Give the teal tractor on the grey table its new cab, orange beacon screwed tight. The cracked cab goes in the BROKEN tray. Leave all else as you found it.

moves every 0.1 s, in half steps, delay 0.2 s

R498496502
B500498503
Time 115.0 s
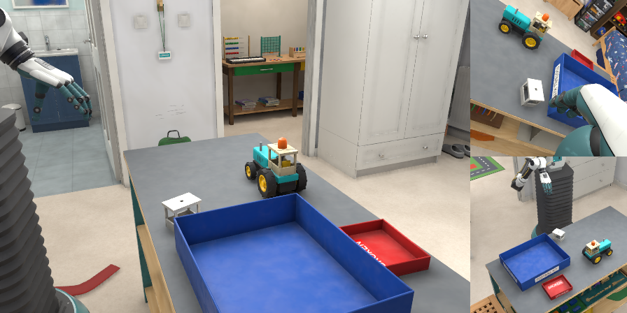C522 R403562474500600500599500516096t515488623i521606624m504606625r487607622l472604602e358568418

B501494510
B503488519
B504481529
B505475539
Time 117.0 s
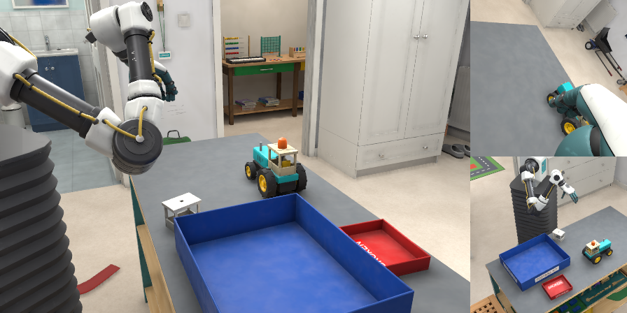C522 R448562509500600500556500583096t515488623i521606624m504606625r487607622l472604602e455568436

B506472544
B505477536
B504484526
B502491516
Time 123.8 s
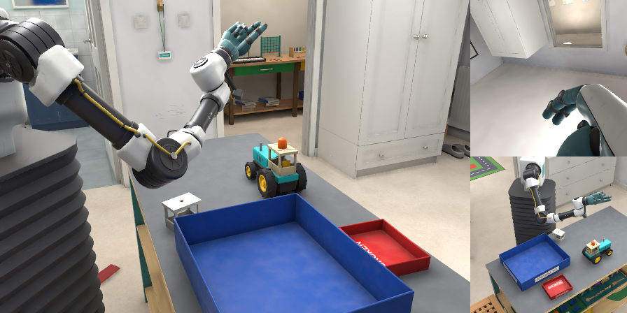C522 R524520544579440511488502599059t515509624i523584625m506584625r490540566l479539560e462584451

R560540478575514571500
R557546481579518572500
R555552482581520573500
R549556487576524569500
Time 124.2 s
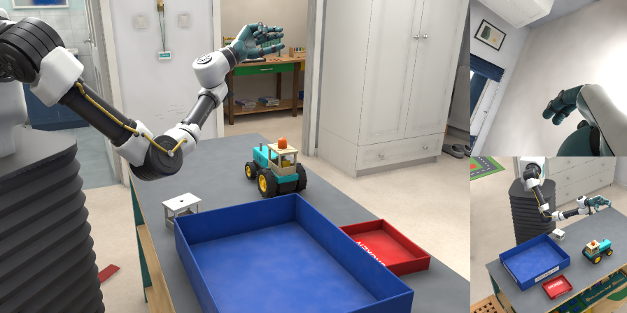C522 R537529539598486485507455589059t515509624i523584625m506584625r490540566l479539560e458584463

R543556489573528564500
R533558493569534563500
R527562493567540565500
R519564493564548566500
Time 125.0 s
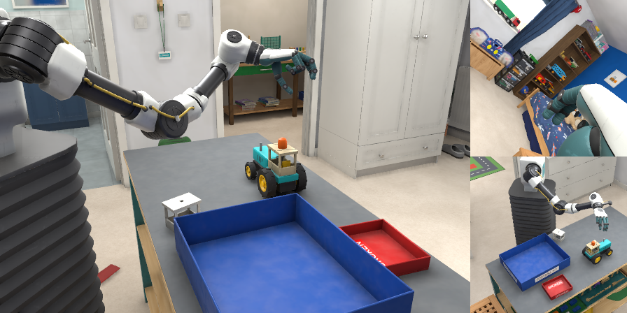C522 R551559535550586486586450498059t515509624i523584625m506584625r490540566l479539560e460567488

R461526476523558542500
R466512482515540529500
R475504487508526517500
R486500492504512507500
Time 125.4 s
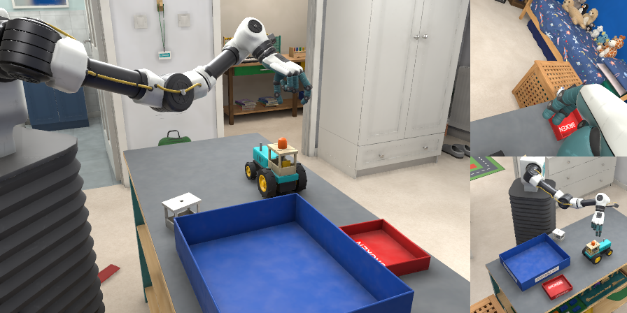C522 R544569532508600497585491449059t515509624i523584625m506584625r490540566l479539560e463553495

R493498496501504502500
hold
hold
hold
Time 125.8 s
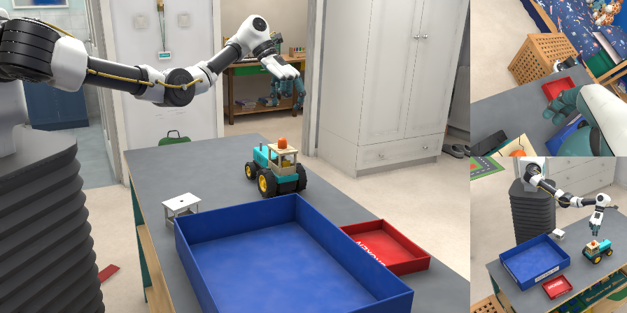C522 R541570530500600501579500438059t515509624i523584625m506584625r490540566l479539560e463551496

hold
R496494499
R495492496
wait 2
R496496499
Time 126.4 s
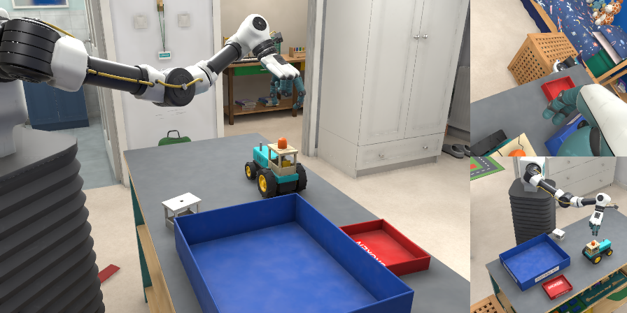C522 R540570530500600500579500438059t515509624i523584625m506584625r490540566l479539560e463551496

hold
R496500499500502500500t500509500i500492500m500492500
R495514496500504500500t500512500i500488500m500488500
R493528494500508500500t500508500i500493500m500492500
R491542493500512500500t501513498i500495499m500495499r500500499l500500499
R490548491500514500500t500503500i500498500m500498500r500499500l501500500
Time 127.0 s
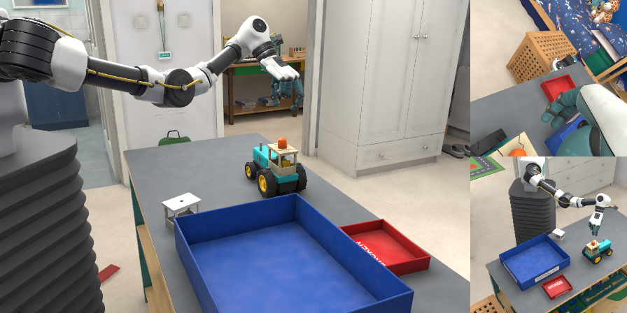C522 R540572530500600500578500437042t515518624i523575626m506576625r490540566l479539560e463551496

R490552491498516499500t500503500i500496500m500498500r500499500
R490550491498516499500t501515496i499489498m500490498r500500498l500500498
R490548493500514500500t500502500i500498500m500499500r500501500l499500500
R491544493500512500500t500496501i501502500m500501501l500500501
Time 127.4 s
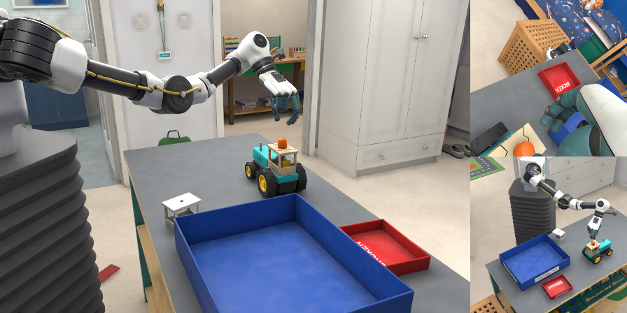C522 R539584528500600499569500428029t515526624i523569625m506571624r490540566l479539559e462556495

R493532494501512498500i501506501l500500501
R495526496500510500500r500500501
R497520497500508500500
R496518499500506500500
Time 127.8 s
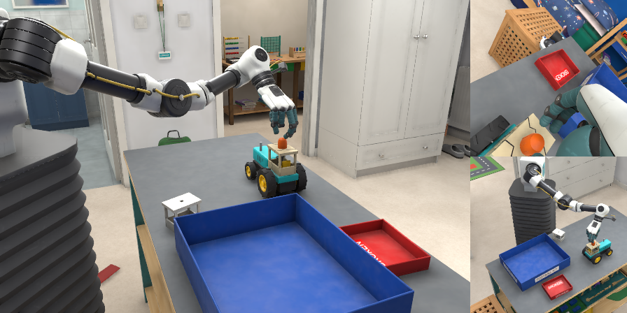C522 R538593527500600500563500422034t515522624i524571625m506572625r490541566l478539560e461557495

R496516499501506498500
R496512499500506500500
R497506497
hold
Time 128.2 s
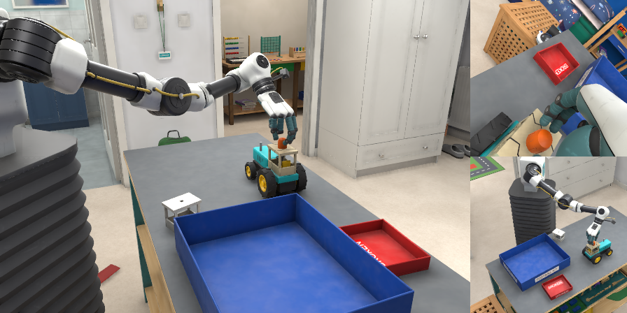C522 R538597527500600499559499420034t515522624i524572625m506572625r490540566l478539559e461556496

hold
hold
Rt500510500i500492500m500492500
Rt500504500i500499500m500499500
R498494499t501514497i499495499m500494498r500500498l501500499
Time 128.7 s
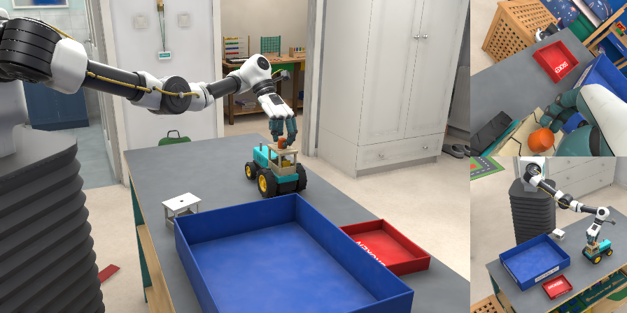C522 R538598527500600499559500419032t515523625i524570625m506570625r490540566l478539559e461556496

Rt500505500i500495500m500495500r499500500l501500500
Rt500499500i500496500m500496500r500500501
R497496497t500505499i500498500m500498500r500500501
R497504497t502521492i499494497m500493496r500500497l500500498
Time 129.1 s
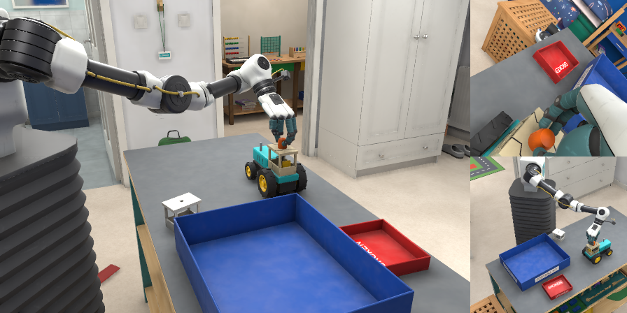C522 R538597527500600499559500419021t515530624i524567625m506566625r490540565l479539559e461555496

R497514497t503534485i498488495m500488493r500500497
R495522496t504533485i498486495m500486493r500500497l501500497
R496524499i498484495m499484494r500500497l501501497
R496524499500498500500t504530487
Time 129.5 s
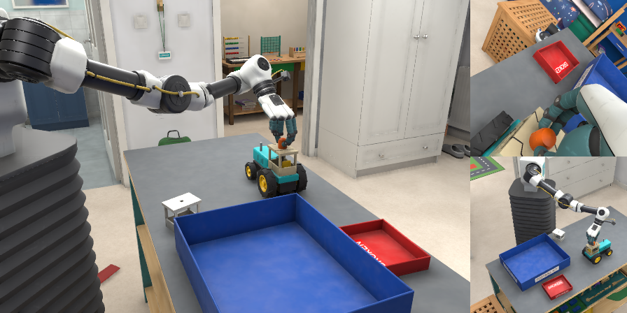C522 R538598527500600499559499419018t515533623i524566624m506566624r490540564l479539558e461555496

R496522499499488502500t504530486r500500497l500500498
R496520499499476502500r500500497l500500498
R496520499499460504500
R496520499499446504500r500501497l500501498
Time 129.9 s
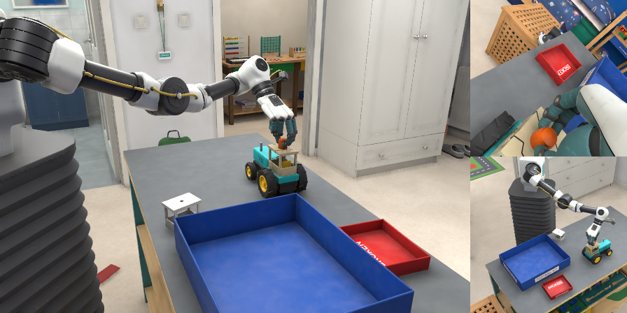C522 R538598527501600500565499424017t516534623i524566624m505566624r490540560l479540554e460559494

R496518499499440502500
R496518499499438502500
R496518501499430502500r500501499l500501499
R496518501499426502500
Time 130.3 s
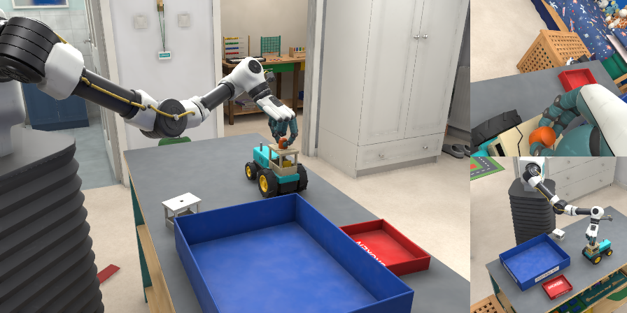C522 R538598527501600500589499455016t524534622i524567625m504562623r490541557l479541552e459571483

R496518501499432502500
R496518499499448504500r499501499l500501499
R494518500499472504500
hold
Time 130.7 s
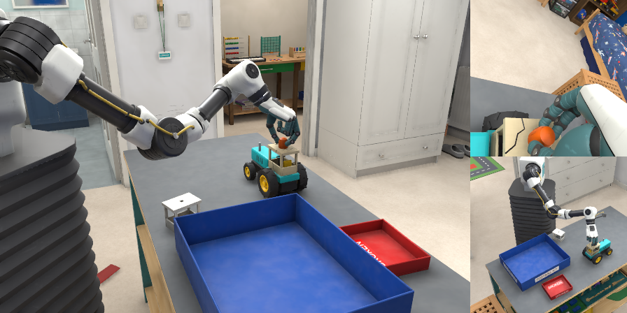C522 R538598527502600501600498494015t525534622i524567625m504562623r490542557l478542552e461577473

hold
hold
hold
hold
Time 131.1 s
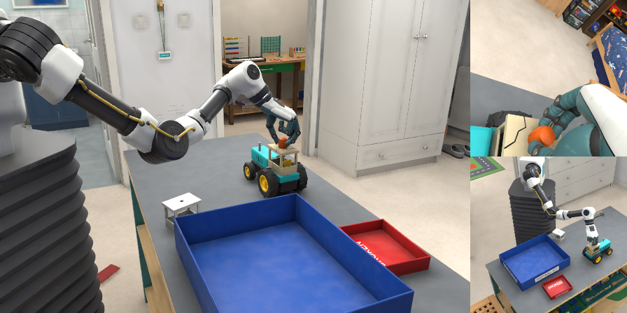C522 R538598527501600501600499502015t525534622i524567625m504562623r490542556l478542551e462578470

R498502499499492502500t495526490i498485496m501490496r500501499
R494506498498478501500t495523491i498487496m501491496
R494506498498444501500t495521492m501492496
R494502498498414501500t495520493i498488497m501493497
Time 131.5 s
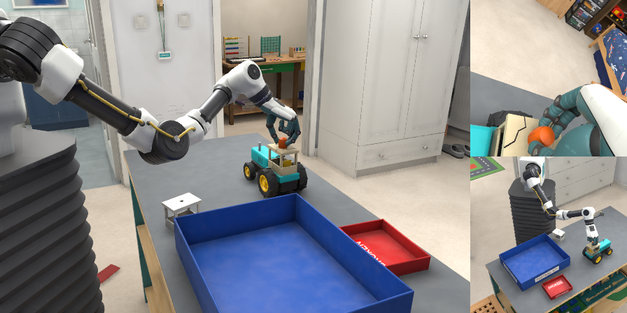C522 R538598527501600500600499508016t524534623i524567625m505562624r490543556l478542551e462579468

R495500495499396502500t495519493i499488497
R495500496499392502500t496518494i499489497
R495502496499396502500t497517494
R494502498499400502500
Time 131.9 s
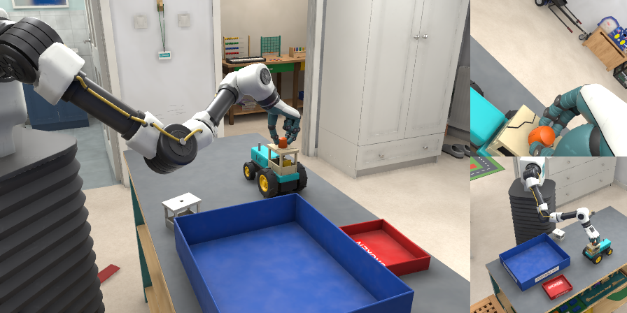C522 R538598526501600500580500560017t522534623i524568625m505564624r490543555l478542551e468577456

R496500499499404502500t499517494
R496502499499408502500
R496502499502416501500
R496502499502430501500t500517494i498490498
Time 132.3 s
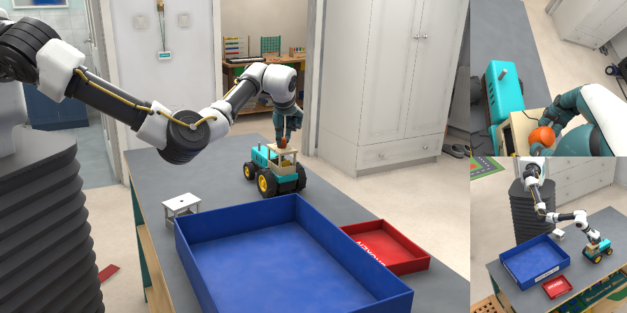C522 R538598526500600499515501599017t522533623i524567625m505564624r490543555l478542551e478566452

R496500499500444500500
R494500498499450502500
R494502498499452502500
R492502498500466500500
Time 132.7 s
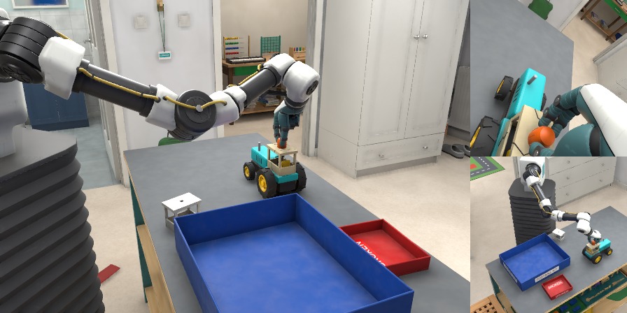C522 R539598527501600500476500597017t522533623i524567625m505564624r490543555l478542551e480560461

hold
R492500498498496499500t500517494i498490497m500492497
hold
hold
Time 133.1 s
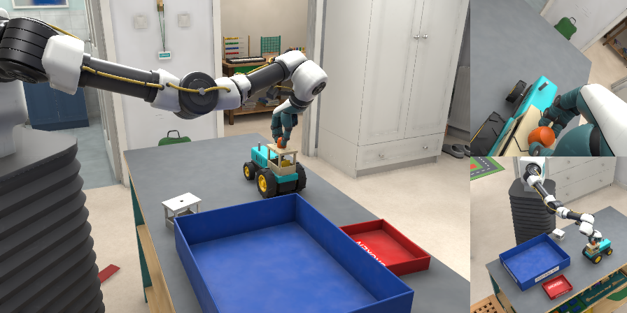C522 R539598527501600501459500591017t523533623i524567625m505564624r490543555l478542551e480551470

R492498498t501515495i499491498m501494498
R492496498500502500500t500506498i500496499m500497499
R495496496500508500500t500499500i500501500m500501500
R495496496500518500500t500497500i500503500m500503500
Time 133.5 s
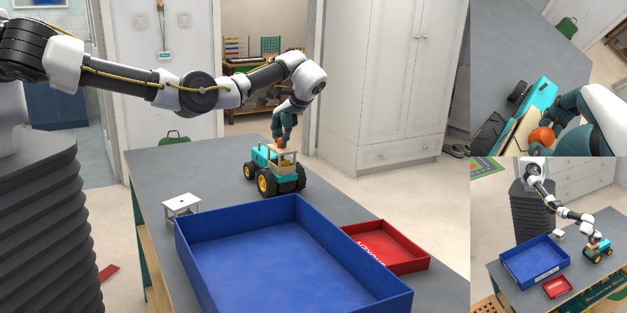C522 R539598527500600500458500591017t523533623i524567625m505564624r490543555l478542551e480550471

R495496496500536500500t500496500i499504500m500504500
R495496496500552500500
R494496498500560500500i500502500m500502500
R494496498500566500500t498497500i500499500r500498502l500498502
